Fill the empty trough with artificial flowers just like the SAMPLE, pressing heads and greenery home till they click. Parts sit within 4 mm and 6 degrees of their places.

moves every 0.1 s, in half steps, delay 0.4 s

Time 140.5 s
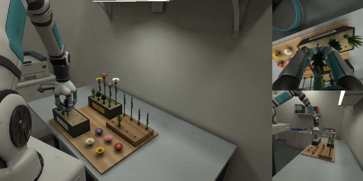C524 R418615440500600500546500589006t500489647i511497647m507509647r493509647l490497647e430482367

R501508496
hold
hold
hold
R500512498
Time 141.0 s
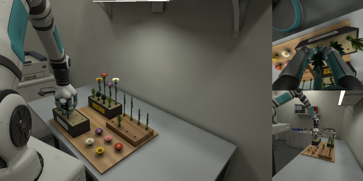C524 R418620441500600500546500589006t500489647i511497647m507509647r493509647l490497647e430485369

R500526498
R500528498
R501524496
R501520496
R503524494
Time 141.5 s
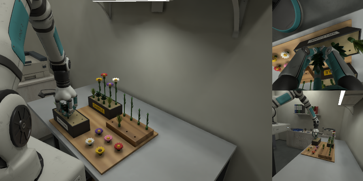C524 R418623440500600500546500589006t500489647i511497647m507509647r493509647l490497647e430485370

R503526494t500521486i472509478m481474476l530510476
R503530494
hold
hold
R503516496
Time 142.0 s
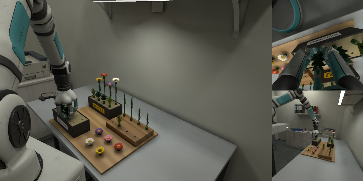C524 R418626440500600501546499589006t500489647i511497646m507509647r493509646l490497647e429488372

R502504498
R502498498
R502494498
R502492498
hold
hold
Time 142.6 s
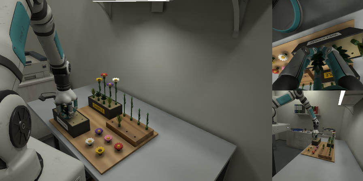C524 R418625440500600500546500589006t500489647i511497646m506509647r493509646l490497647e429488372

R502494498t500511493i485505490m490486489r509487490l517505489
R502496498t500500499i499500500m500499500r500499500l500501500
Rt500499500i501500500m500501500r500501500l499500500
Rm500501500r500501500
Rt500500499i500500499r500500499l500500499
Rt500500499i500500499m500501499r499500499l500500499
Rt500496499i504499499m503504499r497504499l496499499
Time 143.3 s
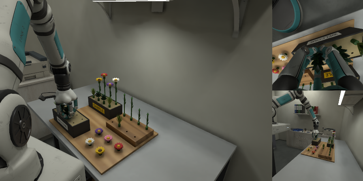C524 R418625440500600500546500589009t500487647i512496647m507510648r493509647l488496648e429487372

Rt500492500i508498499m505508499r495507500l491497499
Rt500489499i511497499m506509499r494509500l488496499
Rt500492500i508498500l491497500
Ri504499500m503503500l495498500
Rt500499500
R500494498t500498500i502499500m502502500r498503500l498499500
R500480498t500495500i505498500m504505500r496505500l495498500
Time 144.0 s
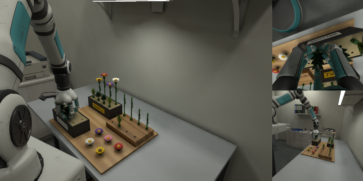C524 R418625441500600500546500589024t500479646i520494646m512517646r488516646l481494646e429487372

R501464496t500492500i508497500m505507500r495507500l492497500
R501444496t500493500i508497500m505507500r495507500l492498500
R502428498t500495500
R507434497
R517448495
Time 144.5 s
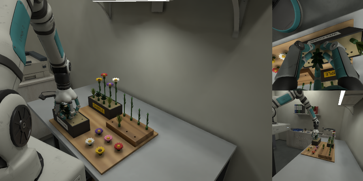C524 R418623441500600500546500589037t500473646i525492646m515521646r485521646l475492646e430486371

R545462496
R572470494
R590478494
R599484493
R603492494
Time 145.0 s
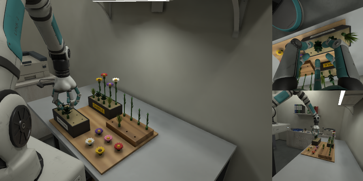C524 R420608440500600500546500589053t500466646i533489646m520528646r480528646l467490646e432479363

R603498492
R601502491
R601506493
R601512493
R599516493
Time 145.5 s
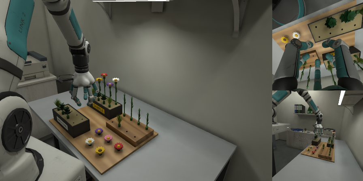C524 R441603440499600500546500589053t500466646i533489646m520528646r480528646l467490646e442475360

R590522494
R576530493
R550532495
R525528498
R509520497
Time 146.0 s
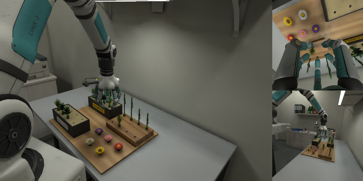C524 R472606438499600500546500589053t500466646i533489646m520528646r480528646l467490646e454478362

R503512496
hold
R500500498
hold
hold
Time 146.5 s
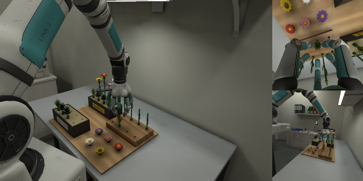C524 R484614438500600500546500589053t500466646i533489646m520528646r480528646l467490646e460483365

R498526500t500501500m500499500r501499500l501500500
R498556500t500505500i496501500m498497500r503497500l504501500
R498568500
R500562498t500505500m497497500r502496500l504501500
R501548496t500505500i496502500m497497500r502496500l505501500
R501532496t500504500i496502500m497497500r502496500
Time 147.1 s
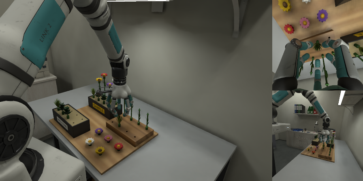C524 R483617438500600500546500589053t500466646i533489646m520528646r480528646l467490646e460484367

R500518498t500504500m498497500r503497500l505501500
R500508498t500505500i496501500m498496500r503497500l505502500
Ri496501500m498496500r503496500
Rt500505500i496501500m498497500l505502500
Rt500505500i496501500m497497500r503496500l505502500
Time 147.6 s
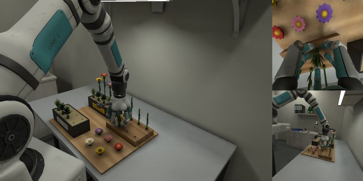C524 R483632438500600500546500589040t500473646i528491646m517524646r483523646l473491647e462493374

Ri496501500m497497500r503496500l505502500
Rt500505500i496501500m497497500r503496500l505502500
Rt500505500i496501500m497496500r503496500l505502500
Rt500505500i496502500m498496500r503496500l505501500
Rt500505500i496502500m498496500r503496500l505501500
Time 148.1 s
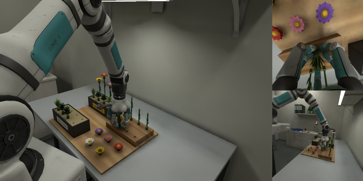C524 R483633438500600500546500589028t500480646i522493646m514519646r487518646l479493647e463494374

Rt500505500i496502500m497496500r503496500l506502500
Rt500499500i495501500m497496500r503496500l506502500
Rt500499500i495501500m497496500r503495500l501500499
Rt500499499i495501500m497496500r500499499
R500498498i495502500m499500500
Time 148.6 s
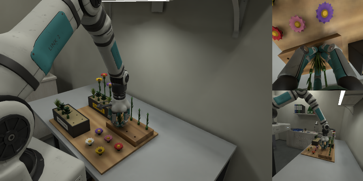C524 R483633438500600500546500589015t500487647i517495647m510514647r491513647l486495647e463494374

R501482496t500509496i490504494m494492494r508490493l514505493
R501462496t500515491i483506487m489485487r513482486l523508486
R498448498t500516490i480507484m488482485r515480485l525508484
R490440496t500514491i480506486l523508485
R465440494m488483487r513481486
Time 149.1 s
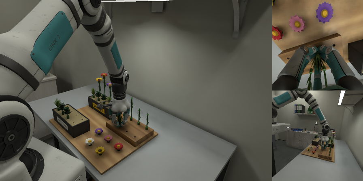C524 R483633438500600500546500589011t500486647i512496648m508510647r492511647l487495647e462493374

R437444489i481506487
R413452485
R403458485
R399466486t500515491i480507486m487483486r513480484l524509483
R397474484
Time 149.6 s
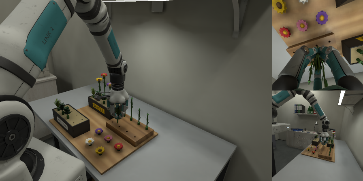C524 R480620438500600500546500589007t500489646i511496646m507509646r494509647l490496647e459485368

R397480484t500514492i481506487m487484487r513481485l522508485
R397486484t500516490i478507484m486482484r514479482l525509481
R401498485t501518488i476508482m484480482r516477479l528510479
R413508487t501516490i478507484m486481484r515478482l526509481
R443520490t501515491i480507486m487483486r513480484l524508483
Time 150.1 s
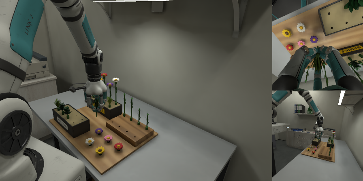C524 R453610434500600500546499589007t500489646i511496646m507509646r494509647l490496647e446476361

R471526493t501514492i481506487m488484487r513481485l522508484
R490522496
R498514498t501514491
Rt501514491i482506487l523508484
Rt501514492
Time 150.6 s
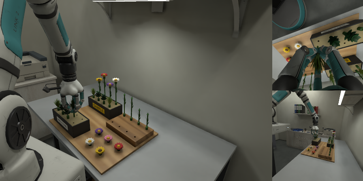C524 R429611431501600500546500589007t500489646i511496646m507509646r494509647l490496647e435475360

hold
Rt501514492
Rt501514491i482507488m487485488
hold
Rt501514491
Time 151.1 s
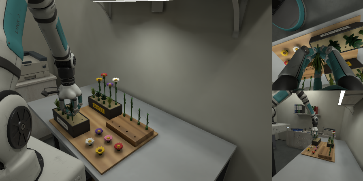C524 R427615431500600500546500589007t500489646i511496646m507509646r494509647l490496647e434477362

Rt501514491i482506488r513480484
Rt501514491
Rt501514491l523508483
R502500498t502514491
R502506498t502514491
R504514499t502514491
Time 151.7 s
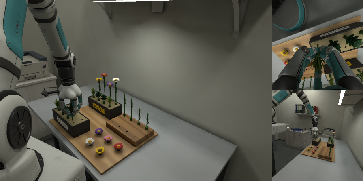C524 R427615431500600500546500589007t500489646i512496646m507510646r494509647l490496647e435477362

R504514499500500498500t502514491
R502512498t502514492
R500512498t502514492i483506489
R500514498t502514492m488485488
R500508498t502514491
Rt502514491
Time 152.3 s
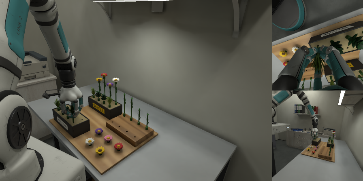C524 R428618431501600500546500589007t500489646i512496646m507510646r494509647l490496647e434478363

Rt502514491
Rt502514491l524508483
R500500498t502514492
R500512498t502514491
R500526498t502514491
R501528496t503514491r513480483
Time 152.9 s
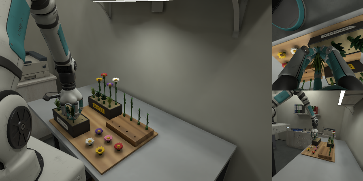C524 R428620431501600500546500589007t500489646i512496646m508510646r494509647l490496647e434480365

R501524496t503514491
R503520496t503515490i482507488m487484487r514479482l525509481
R503524494t503517489i479508486m485482485r515477480l528510478
R503526494t500519487i474509480m483479480r516477479
R503528494t500520487i473509479m483478479r517476478l529511477
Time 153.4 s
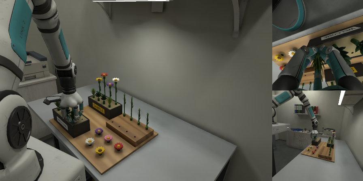C524 R428625431501600500546500589007t500488646i512496646m508509646r494509646l490496647e434482368

hold
Rm483478480
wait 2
R503516496
R503506496
R502500498
R503494496
hold
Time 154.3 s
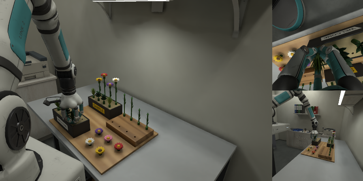C524 R428626431501600501546499589006t500489646i511496646m507509645r495509646l490496646e434483369

R502494498
hold
hold
R502496498t500511494i485505491m491488491r509487491l516506490
R502498498t500500499i499500500m500499500r500499500l501500500
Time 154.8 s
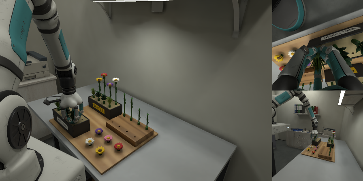C524 R428625431501600500546500589006t500488646i511496646m507509646r494509646l490496647e434483368

Rt500499500i501500500m500501500r500501500l499500500
Rm500501500
Rt500500499i500500499m500501499r500501499l500500499
Rt500500499i500500499r499501499l499500499
Rt500496499i504499499m502504499r497504499l495499499
Rt500491500i509498499m505509500r493508500l489497499
R501496496t500488501i512497500m506509501r493509501l488497500
R501496496t500493501i507498501m504506501l492498500
Rt500496501m502503501
Rr499501500
